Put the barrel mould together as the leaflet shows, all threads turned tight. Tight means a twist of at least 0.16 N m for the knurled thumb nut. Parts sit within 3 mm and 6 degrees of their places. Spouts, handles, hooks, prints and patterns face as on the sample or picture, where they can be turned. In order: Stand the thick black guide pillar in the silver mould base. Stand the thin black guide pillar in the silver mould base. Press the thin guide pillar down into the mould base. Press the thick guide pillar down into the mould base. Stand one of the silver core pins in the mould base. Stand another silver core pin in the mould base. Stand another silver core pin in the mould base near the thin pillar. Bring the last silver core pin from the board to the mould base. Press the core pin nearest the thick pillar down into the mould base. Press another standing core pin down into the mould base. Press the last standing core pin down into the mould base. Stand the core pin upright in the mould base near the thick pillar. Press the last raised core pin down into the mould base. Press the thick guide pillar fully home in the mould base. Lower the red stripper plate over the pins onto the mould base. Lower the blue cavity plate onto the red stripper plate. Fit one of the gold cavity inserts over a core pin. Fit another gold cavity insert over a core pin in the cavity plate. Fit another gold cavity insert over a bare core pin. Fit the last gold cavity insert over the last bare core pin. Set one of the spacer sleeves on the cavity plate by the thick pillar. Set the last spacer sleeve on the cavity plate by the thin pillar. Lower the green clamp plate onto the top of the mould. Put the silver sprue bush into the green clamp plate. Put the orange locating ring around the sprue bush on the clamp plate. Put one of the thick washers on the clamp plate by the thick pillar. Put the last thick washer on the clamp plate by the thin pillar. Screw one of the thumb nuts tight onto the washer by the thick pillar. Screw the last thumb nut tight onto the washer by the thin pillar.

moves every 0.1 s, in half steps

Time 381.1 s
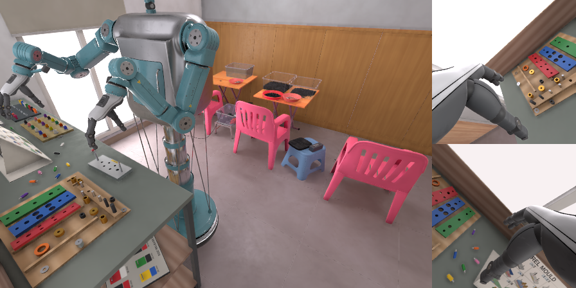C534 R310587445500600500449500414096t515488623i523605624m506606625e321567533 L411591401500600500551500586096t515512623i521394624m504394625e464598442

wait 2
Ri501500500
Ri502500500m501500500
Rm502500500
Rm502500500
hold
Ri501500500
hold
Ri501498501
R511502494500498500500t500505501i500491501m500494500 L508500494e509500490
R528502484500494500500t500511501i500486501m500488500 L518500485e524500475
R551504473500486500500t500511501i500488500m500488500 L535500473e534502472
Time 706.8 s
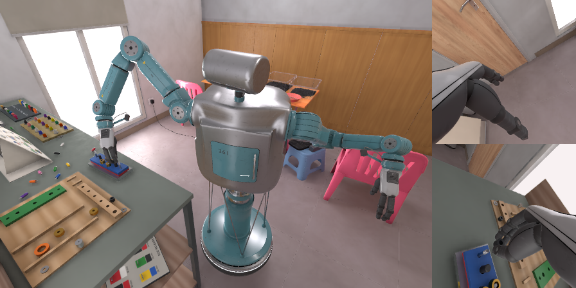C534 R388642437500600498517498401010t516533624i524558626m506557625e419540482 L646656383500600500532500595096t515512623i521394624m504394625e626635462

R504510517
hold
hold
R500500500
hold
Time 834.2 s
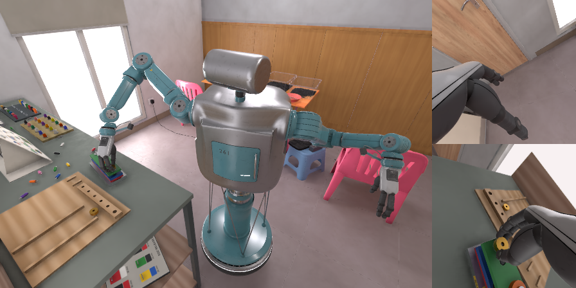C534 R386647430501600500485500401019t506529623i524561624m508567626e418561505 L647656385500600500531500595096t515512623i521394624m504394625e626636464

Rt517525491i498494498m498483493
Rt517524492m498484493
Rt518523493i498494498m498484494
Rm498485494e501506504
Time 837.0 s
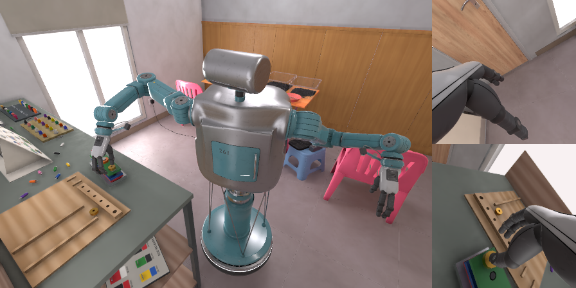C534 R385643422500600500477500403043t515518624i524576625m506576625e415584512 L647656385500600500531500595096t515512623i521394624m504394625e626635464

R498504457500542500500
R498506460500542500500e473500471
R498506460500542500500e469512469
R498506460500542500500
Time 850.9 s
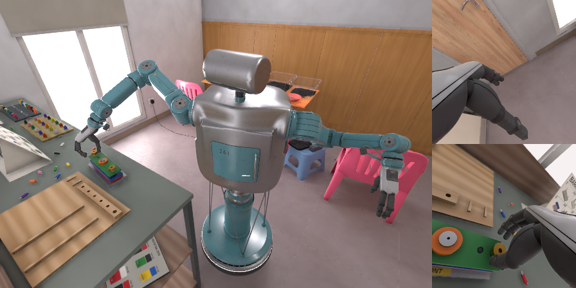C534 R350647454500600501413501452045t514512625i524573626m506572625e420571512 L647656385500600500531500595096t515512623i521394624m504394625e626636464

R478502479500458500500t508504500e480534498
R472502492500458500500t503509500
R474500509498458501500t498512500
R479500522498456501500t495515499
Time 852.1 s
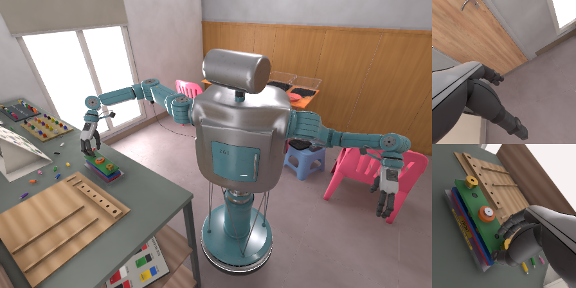C534 R353647460499600499481499402035t514523624i524573626m506573625e418592516 L647656385500600500531500595096t515512623i521394624m504394625e626636464

hold
hold
R498486501502492499500
R498474501502480499500
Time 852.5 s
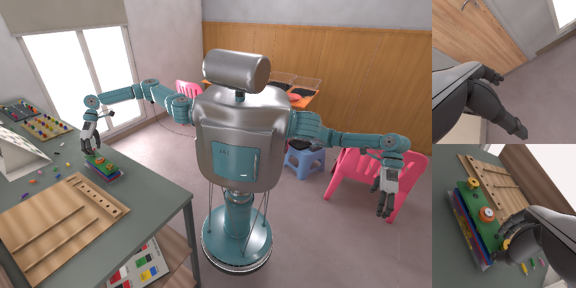C534 R353645460500600500485500401036t515522625i524573626m507573625e417592515 L647656385500600500531500595096t515512623i521394624m504394625e626636464

R497474500500462500500
R496482498499446498500
R489490496500438500500
R486496496502438499500
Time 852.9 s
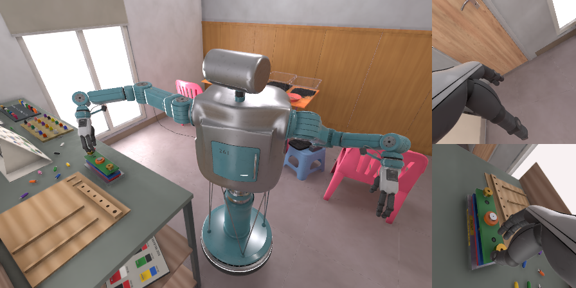C534 R351641460500600500524500403036t515522625i524573626m506572625e409593508 L647656385500600500531500595096t515512623i521394624m504394625e626636464

R486500496502438499500
R483502496500436500500
R482502497500436500500
R483502496503440500500
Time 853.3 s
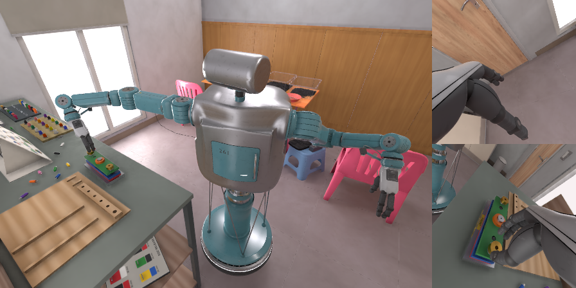C534 R348642459501600499561499420036t515522625i524573626m506572625e398594491 L647656385500600500531500595096t515512623i521394624m504394625e626636464

R490502498503462500500
hold
hold
hold
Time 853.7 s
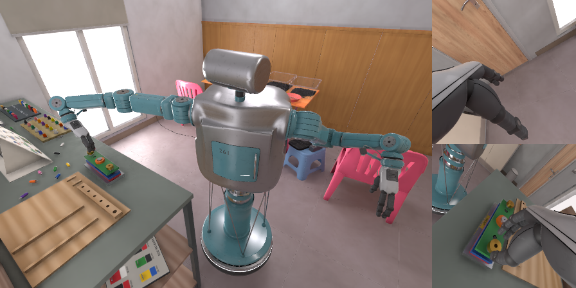C534 R347642459501600500573500432036t515522625i524573626m506572625e394594483 L647656385500600500531500595096t515512623i521394624m504394625e626636464

R499510498
R499520498
R499524498
R499520498
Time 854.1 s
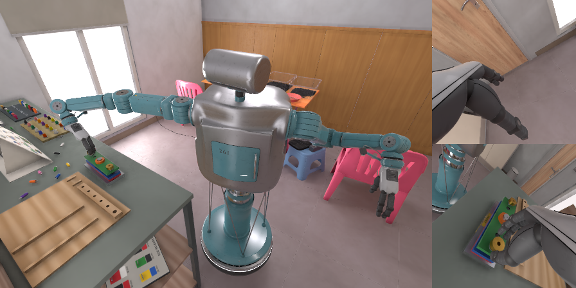C534 R347646459501600501573500432036t515522625i524573626m506572625e394594483 L647656385500600500531500595096t515512623i521394624m504394625e626636464

R500512500
hold
hold
hold
Rt500504500i500496500m500497500
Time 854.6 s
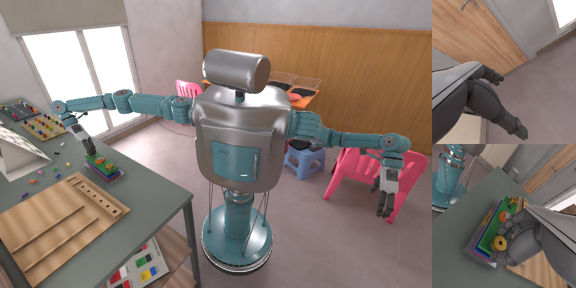C534 R347647459501600501573500432036t515522625i524572626m506572625e394595483 L647656385500600500531500595096t515512623i521394624m504394625e626636464

Rt500506500i500494500m500495500
Ri500494500
Rt500504500i500495500m500495500
Rt501508498i499496499m500497499
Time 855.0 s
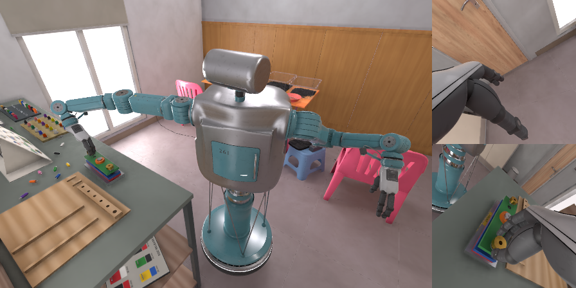C534 R347647459501600501573500432025t515526625i524567626m506567625e394595483 L647656385500600500531500595096t515512623i521394624m504394625e626636464

Rt502518494i499491497m500493497
Rt502524492i498488496m499491496
R500500497500504500500t502520494i499490497m499492497
R500500497500508500500t502521494i498489497m499491497
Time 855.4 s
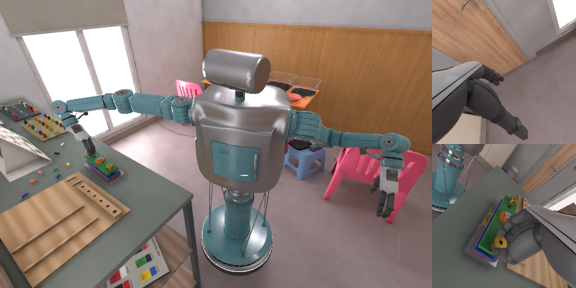C534 R347647459501600501571500430022t515529624i524565625m506565624e394595483 L647656385500600500531500595096t515512623i521394624m504394625e626636464

R502500499500518500500m500492497
R502500499500530500500t502519494i498490497
R500500497498558501500t501517495i499491498m500494498
R499500498498582501500t501515496i499493498m500495499
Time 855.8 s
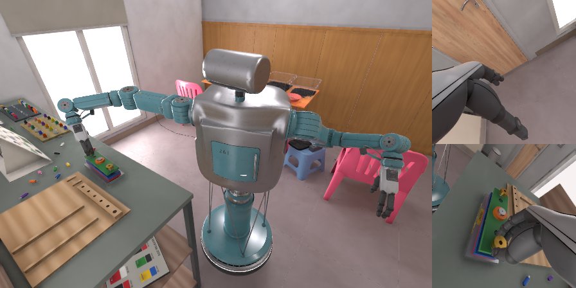C534 R347647459500600501546501411022t515528624i524565625m506565624e398594492 L647656385500600500531500595096t515512623i521394624m504394625e626636464

R500500500500594500500t500513496m500497499
R502500499500598500500t500512497i499494498
R500500497498598501500t500510498i499495499m500497499
R499500498498596501500e560466557
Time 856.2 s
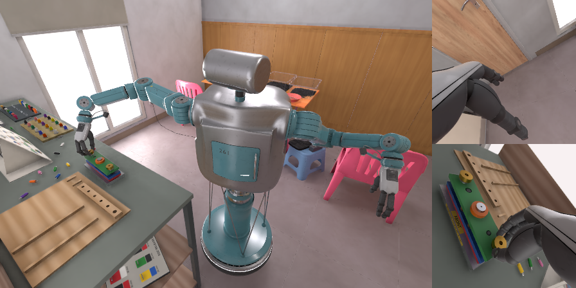C534 R347647459501600501477501403023t514528624i524565625m506566625e411590510 L647656385500600500531500595096t515512623i521394624m504394625e626636464

R499500498498592501500t501511497
R499500498500588500500t501510497m500497499
R499500498500576500500t501509498
R499500498498562501500m500498499
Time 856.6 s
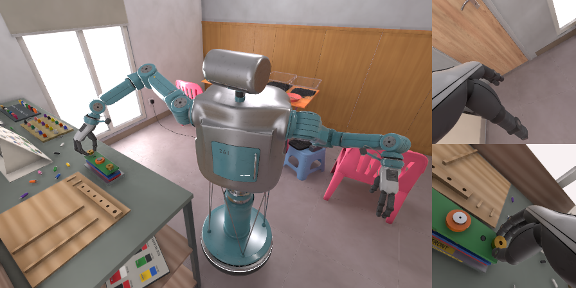C534 R347647459501600502426502433023t514528624i524565626m506566625e419575513 L647656385500600500531500595096t515512623i521394624m504394625e626636464

R499500498498554501500t501510498m500497499
R499500498498550501500
R499500498498532501500
hold
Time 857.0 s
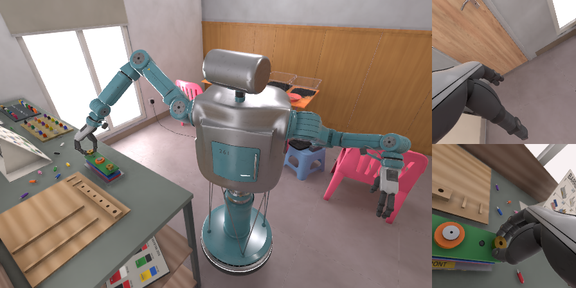C534 R347647458500600501411501455023t514527624i524565625m506566625e418557502 L647656385500600500531500595096t515512623i521394624m504394625e626636464

R499500498499504498500
hold
Rt502509498i499496499m500498500
R500500500t502511497m500497499
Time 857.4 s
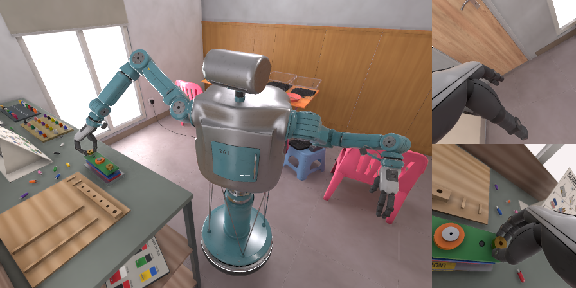C534 R347647458501600501410501457023t514527624i524565625m506566625e417557502 L647656385500600500531500595096t515512623i521394624m504394625e626636464

R500500500500512500500t503517495i499493498m500494498
R500502500500526500500t503521493i498490497m500492497
R499502498500540500500e493488480
R499500498500552500500t503521494i498489497m500491497
